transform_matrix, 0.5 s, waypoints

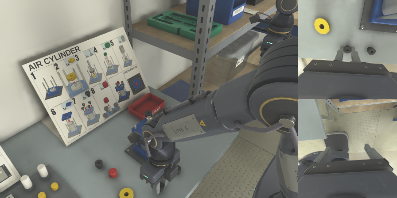R 329 -235 207, 0 0 -100, 0 -100 0, 110. L 380 284 29, 0 0 -100, 0 -100 0, 23. Base. Camera 141 588 650, 53 -58 -62, -74 -67 -1
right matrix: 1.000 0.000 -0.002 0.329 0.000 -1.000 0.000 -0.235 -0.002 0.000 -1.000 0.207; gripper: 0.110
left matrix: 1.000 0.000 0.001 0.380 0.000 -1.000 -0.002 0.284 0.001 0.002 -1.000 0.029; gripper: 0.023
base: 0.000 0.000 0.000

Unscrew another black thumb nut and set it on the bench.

right matrix: 1.000 0.000 0.000 0.329 0.000 -1.000 -0.002 -0.234 0.000 0.002 -1.000 0.206
left matrix: 1.000 0.003 0.001 0.380 0.003 -1.000 -0.001 0.284 0.001 0.001 -1.000 0.027; gripper: 0.036
